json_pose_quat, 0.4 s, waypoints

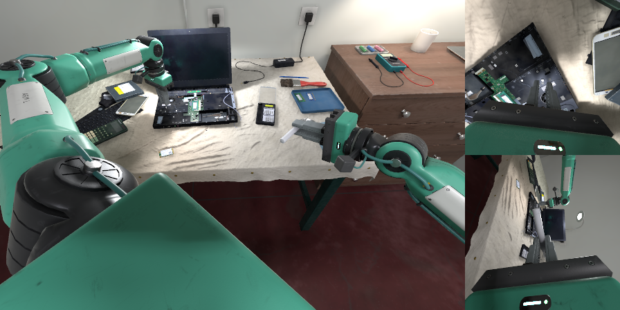R 510 198 224, 0 97 -26, 0 26 97, 11. L 475 756 56, 1 -2 -100, -11 99 -2, 15. Camera 112 55 578, 48 44 -76, 67 -74 0
{"right": {"position": [0.510, 0.198, 0.224], "rotation": [0.000, -0.002, -0.794, -0.608], "gripper": 0.011}, "left": {"position": [0.475, 0.756, 0.056], "rotation": [0.003, -0.057, 0.998, -0.010], "gripper": 0.015}}

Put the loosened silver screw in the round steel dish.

{"right": {"gripper": 0.000}, "left": {"position": [0.473, 0.755, 0.032], "rotation": [0.000, -0.061, 0.998, -0.007]}}
